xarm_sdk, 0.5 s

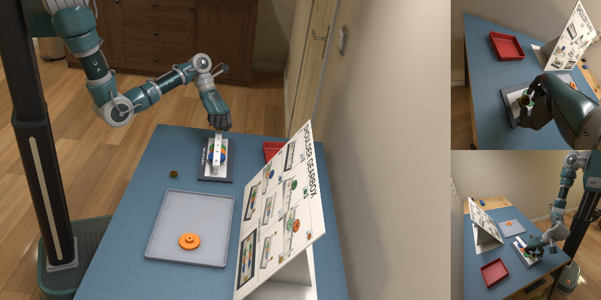R 496 -150 68, 0 0 -100, 35 -94 0, 18, tips 17 24 106, 17 69 107, 7 44 74, -10 40 66, -21 40 59. Base. Camera 85 -1275 801, 30 77 -57, 94 -32 7
arm.set_servo_cartesian([496.1, -150.0, 67.9, 180.0, 0.2, 20.7])
arm.set_gripper_position(156)
arm.move_thumb(16.5, 23.8, 106.0)
arm.move_index(17.0, 69.3, 107.3)
arm.move_middle(6.5, 43.7, 74.2)
arm.move_ring(-9.8, 39.9, 66.0)
arm.move_little(-21.5, 39.5, 59.2)
base.move(0.0, 0.0, 0.0)

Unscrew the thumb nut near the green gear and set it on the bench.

arm.set_servo_cartesian([496.7, -150.0, 61.6, 179.9, 0.1, 20.7])
arm.move_thumb(17.5, 24.0, 106.0)
arm.move_index(17.0, 69.8, 107.3)
arm.move_middle(5.5, 43.7, 74.2)
arm.move_ring(-9.8, 40.9, 66.0)
arm.move_little(-21.3, 39.5, 58.9)
